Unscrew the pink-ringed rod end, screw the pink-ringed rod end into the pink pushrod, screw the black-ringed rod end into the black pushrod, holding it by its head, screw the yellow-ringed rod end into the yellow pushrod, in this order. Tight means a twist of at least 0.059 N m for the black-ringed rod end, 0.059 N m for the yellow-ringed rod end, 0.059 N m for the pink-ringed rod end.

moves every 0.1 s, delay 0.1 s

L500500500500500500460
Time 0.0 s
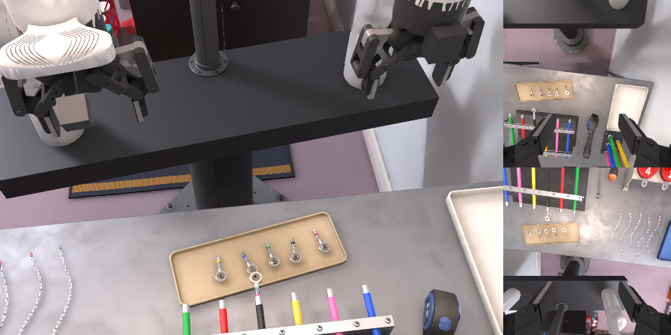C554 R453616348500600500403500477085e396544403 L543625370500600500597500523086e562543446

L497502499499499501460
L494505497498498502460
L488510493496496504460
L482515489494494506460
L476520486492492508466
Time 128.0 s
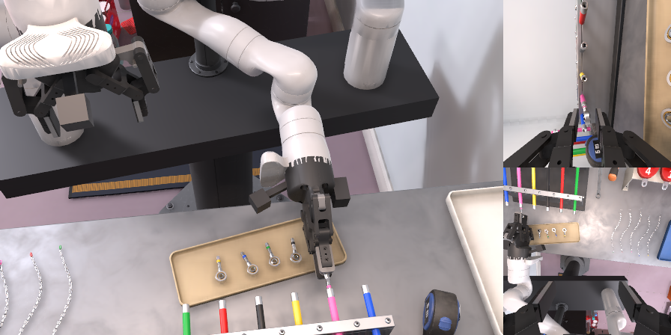C554 R453616348500600500403500477085e396544403 L521678333510514402498599514025e452653460

hold
hold
L500500500498497519500
L500500500497494538500
L500500500496494544500
L499500500496494544500
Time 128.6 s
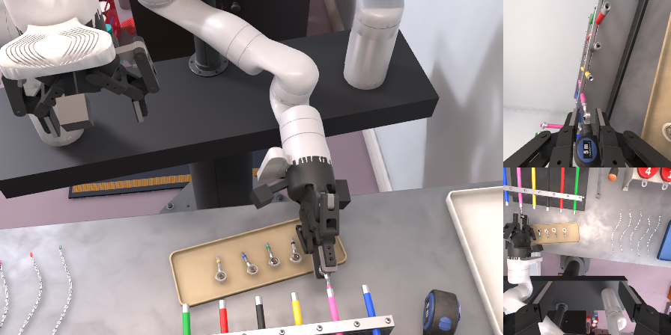C554 R453616348500600500403500477085e396544403 L521678333511514402461592509025e453640455

L500500500497494542500
L500500499497494541500
L501500499496494539500
L500500500496495537500
L500500500497495536500
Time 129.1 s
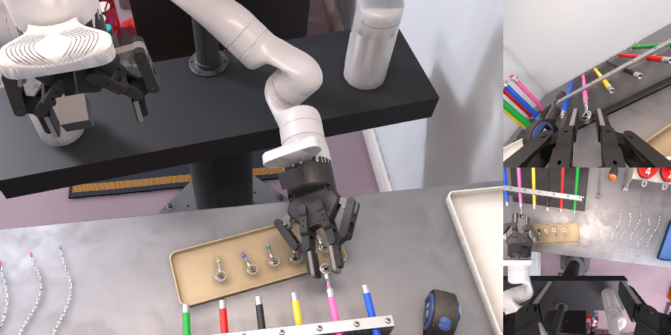C554 R453616348500600500403500477085e396544403 L521678333511514402407536495025e458621443

L500500500497495536500e518466471
L499501499497495537500e527459459
L500501499497495538500e536456449
L500500499497495539500e544460445
L500499499496495539500e547467445
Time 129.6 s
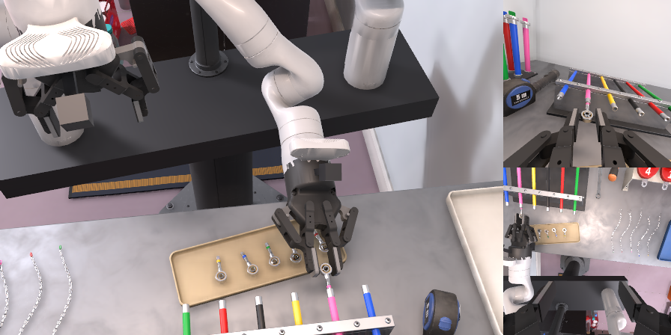C554 R453616348500600500403500477085e396544403 L521679333511514402408464485025e474599421

L500499499496495539500e549476447
L500500499497495538500e550484449
L500501498497496538500e552491451
L499500498496496539484e553498452
L500501499496495539500e555505453
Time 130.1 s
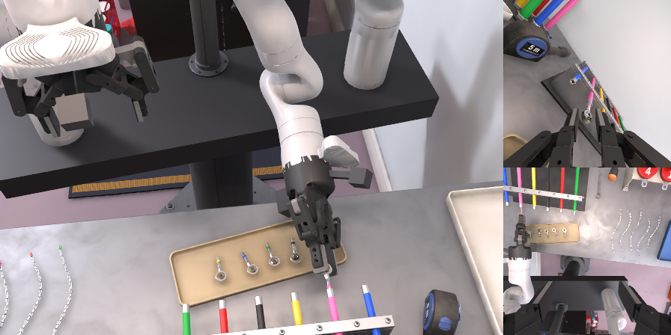C554 R453616348500600500403500477085e396544403 L521678333511514402459410483025e502591395

L500501499497496534500e551510459
L501502499499500509500e513504488
L499502499502504480500e469496523
L498502501503506465500e448495541
L500501501504505462497e445499547
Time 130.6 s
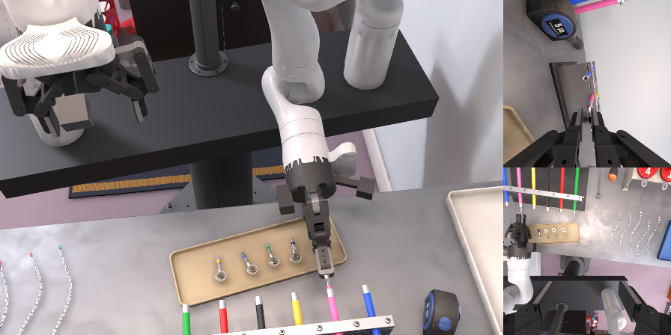C554 R453616348500600500403500477085e396544403 L521678333511514402474405484009e502592395

L500501501504505462500e446505550
L500501501504505462500e447513551
L500501501504505461500e449520553
L500501501503505461500e450529555
L500501501503505461500e452539557
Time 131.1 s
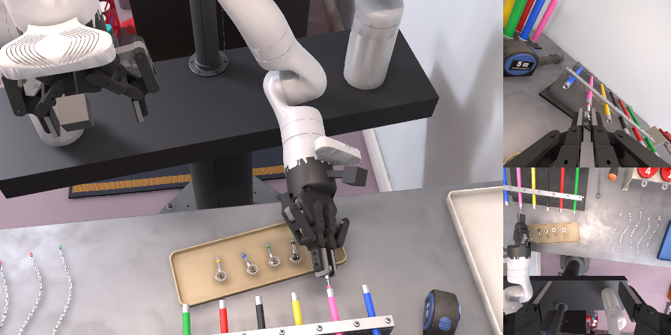C554 R453616348500600500403500477085e396544402 L521678333510514401417447484009e474600421

L500501501504505461500e455548558
L500501501504505460500e461557557
L500501501503505460500e472554546
L500501501503505460500e482543532
L500501501503506459500e488538526
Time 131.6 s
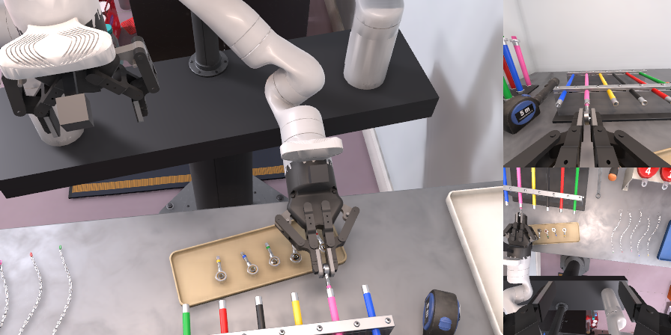C554 R453617348500600500403500477085e396544403 L521678333510514402402517492009e456624446

L500501501503506459500e490538523
L500501501503506458500e492539522
L500501501504506456500e494541522
L500501501504506454500
L500501501504507452500
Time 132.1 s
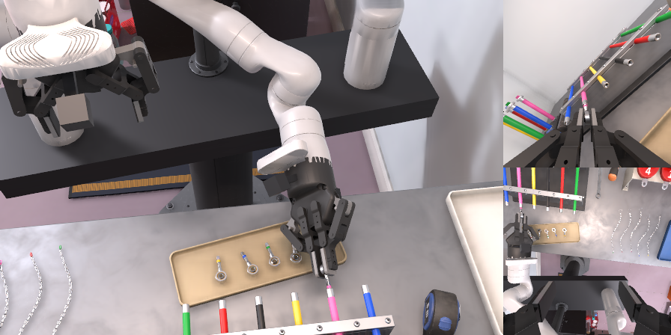C554 R453616348500600500403500477085e396544403 L521678333511514402443582506009e452645457

L500501501504506458516
L500500501503504470500e501520507
L500500501502503482500e500505501
L500500501501502492500e500499499
L500500500e500498498
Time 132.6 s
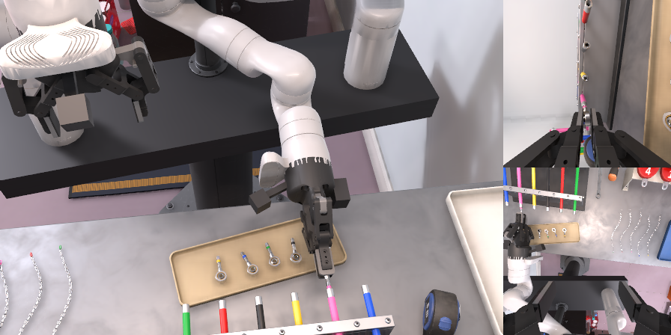C554 R453616348500600500403500477085e396544403 L521678333511514402498599514021e453655461

Le500499499
hold
hold
hold
L500500500498497519500
L500500500497494538500
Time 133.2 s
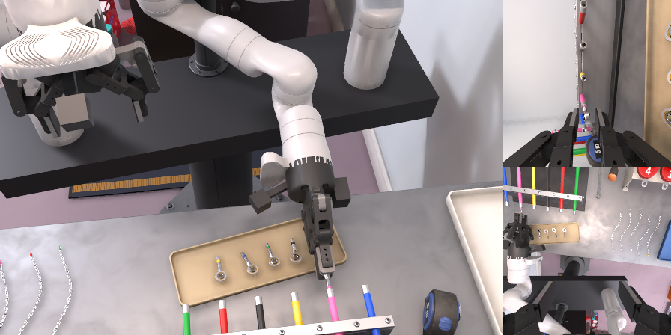C554 R453616348500600500403500477085e396544403 L521678333510514402486598513025e452651460

L500500500496494544500
L500500500496494544500
L501500500496494543500
L500500499496494541500
L500500499497494539500
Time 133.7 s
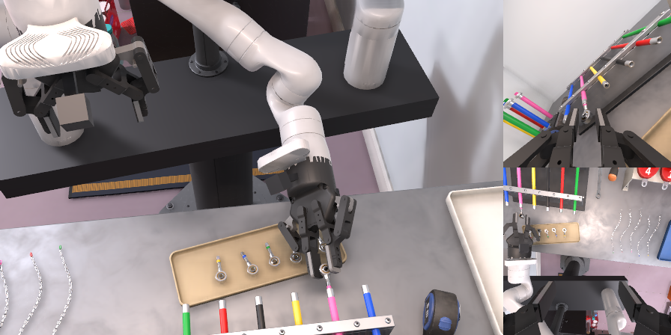C554 R453616348500600500403500477085e396544403 L521678333511514402417556499025e455629449

L500500500497495538500
L501500500497495538500
L500500500497495537500
L500500499497495537500e523463465
L500501499497495538500e534455451
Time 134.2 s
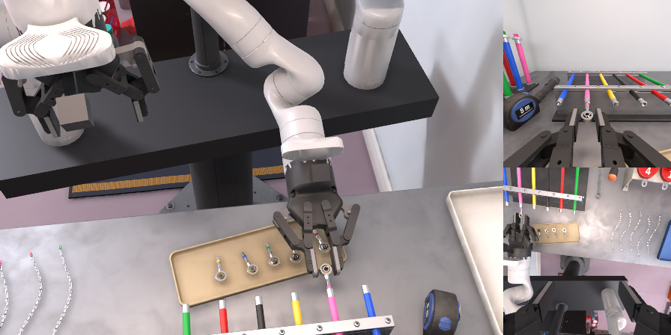C554 R453616348500600500403500477085e396544403 L521679333510514402402485487025e464610434

L500500499496494539500e543457445
L499499499496495539500e546465446
L500499499497495539500e548473447
L500500499497495539500e551481448
L499500499496495538500e551489450
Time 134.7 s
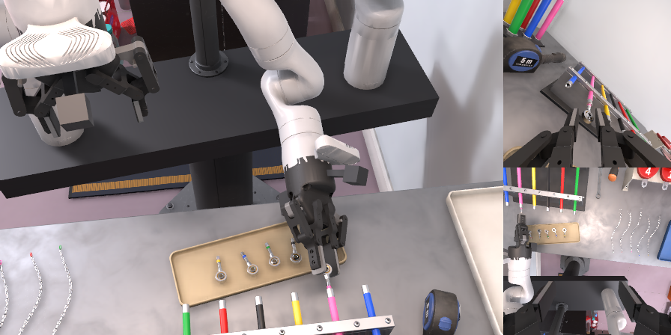C554 R453616348500600500403500477085e396544403 L521678333511514402441421482025e489592407

L500500498496496538484e553496451
L500501498497496538500e554503453
L501501499497496533500e548507460
L500501499499500506500e508504492
L500502499502504477500e466498525
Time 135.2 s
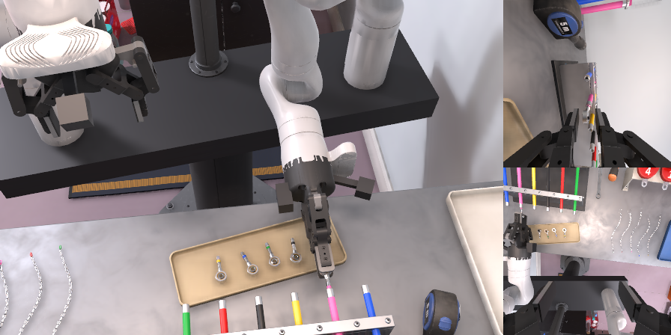C554 R453616348500600500403500477085e396544403 L521678333511513402491401485014e510592389

L498502501504506465500e448498542
L499501501504505462500e446502548
L499501501504505462500e446509551
L499501501504505462500e447516553
L499501501504505462500e449524554
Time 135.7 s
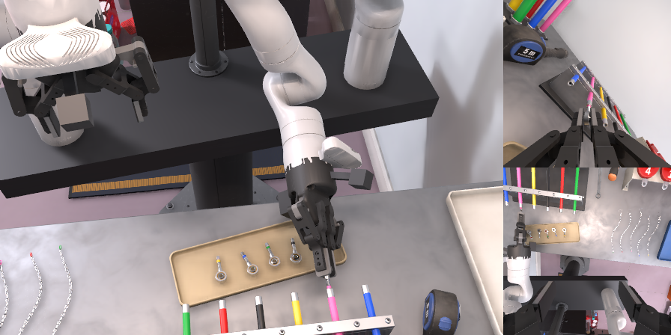C554 R453616348500600500403500477085e396544403 L521678333510514401430431483009e482595413

L499501501504505462500e451533555
L499502501504505461500e454543557
L499501501503505460500e458553557
L500500502503505460500e468551548
L500500502503505461500e480539534
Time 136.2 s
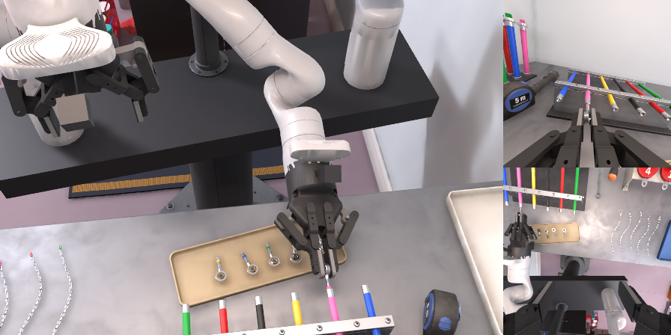C554 R453616348500600500403500477085e396544403 L521678332510514402401496489009e459617440

L500500502503505461500e486533526
L500500502504506460500e489534525
L500500502504506459500e490536524
L500500502503506458500
L500500502503506456500
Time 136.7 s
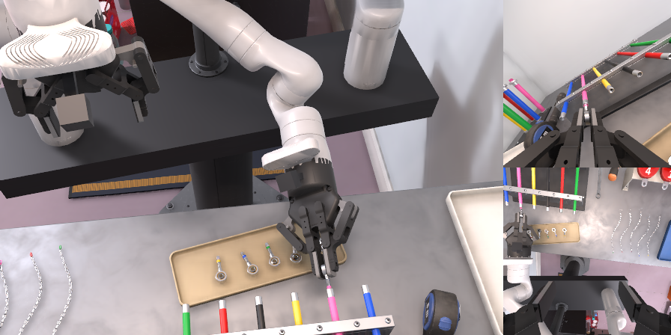C554 R453616348500600500403500477085e396544403 L521678332510514402425566501009e454635452

L500500502504506454500
L500500502504507452500e498544521
L500500502504506458516e500541517
L500500502503504469500e501522510
L500500501501503481500e500505503
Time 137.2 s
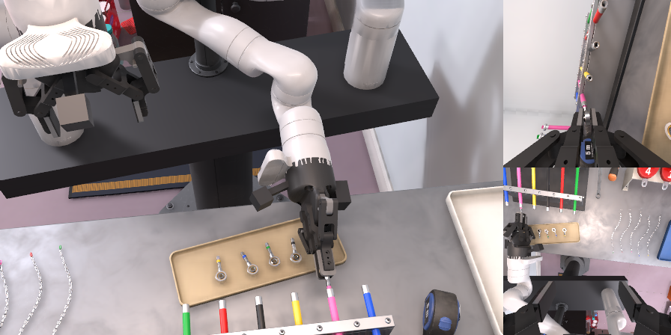C554 R453616348500600500403500477085e396544403 L521678332511514402491599513009e452653460

Le500500501
L500500501500500497500
hold
hold
hold
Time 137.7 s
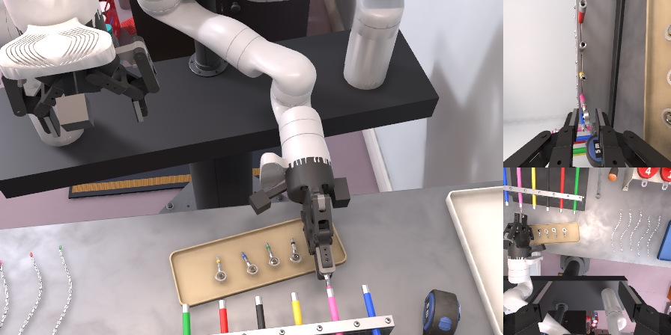C554 R453616348500600500403500477085e396544403 L521678333511514402499599514025e452654461

hold
L500500500499498519500
L500500500497495539500
L501499499496494545500e501460482
L500500499496494544500
L500500500496494542500
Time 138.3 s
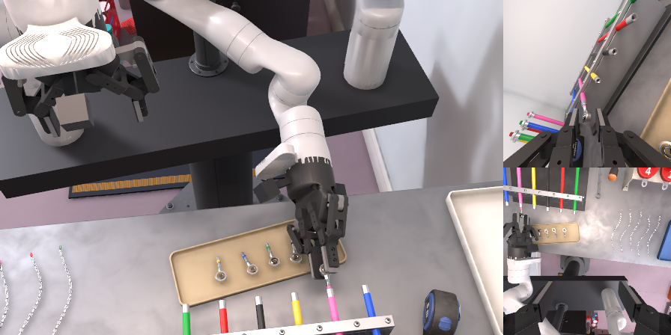C554 R453616348500600500403500477085e396544403 L521678333510514402439579505025e453637453

L499500500497494540500e509458477
L500500500497494539500e511459475
L501500499497495538500e512467476
L500500499497495536500e512473477
L501500500497495535500
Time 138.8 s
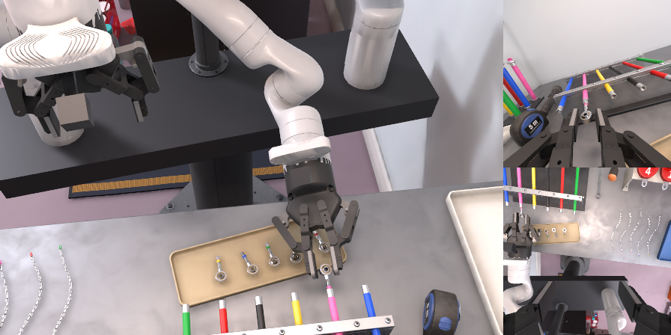C554 R453616348500600500403500477085e396544403 L521678333511514402402516491025e459617441

L499500500497495535500e517471473
L500501500497495537500e527462460
L500501499497495539500e538458449
L500499499496495539500e544463446
L500499499496495538500e548471447
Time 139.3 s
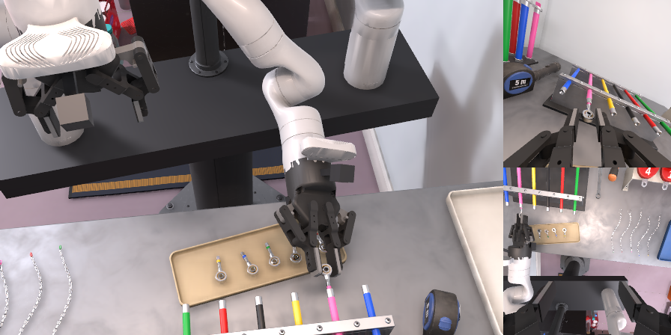C554 R453616348500600500403500477085e396544403 L521678333511514402418445483025e476598419

L500500499497495538500e550478448
L500500498497495539500e551486450
L500500498496495539484e552493452
L500501499496496538500e553501452
L499501499497496536500e552507456
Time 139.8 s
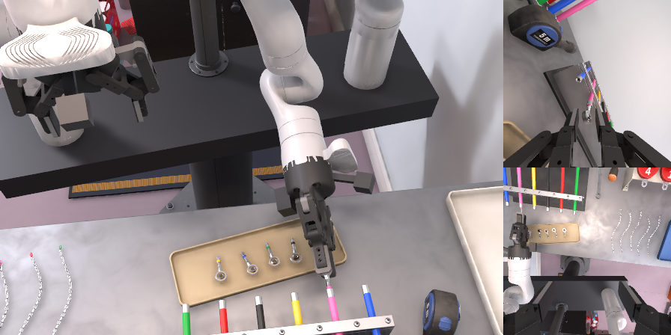C554 R453616348500600500403500477085e396544403 L521678333511514402479403484025e504591393

L500501499499499512500e518503485
L500502499502504482500e473499520
L499502500504506466500e450498540
L500501501503505462497e446502547
L500501501503505462500e447509550
